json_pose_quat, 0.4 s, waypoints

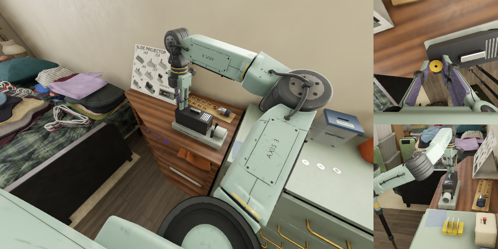R 669 217 968, 0 0 -100, -45 -89 0, 27. Camera 232 27 1322, 65 24 -72, 34 -94 0
{"arm": {"position": [0.669, 0.217, 0.968], "rotation": [0.001, -0.973, 0.232, 0.002], "gripper": 0.027}}

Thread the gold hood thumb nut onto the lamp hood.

{"arm": {"position": [0.670, 0.216, 0.968], "rotation": [0.002, -0.779, 0.627, 0.001], "gripper": 0.000}}
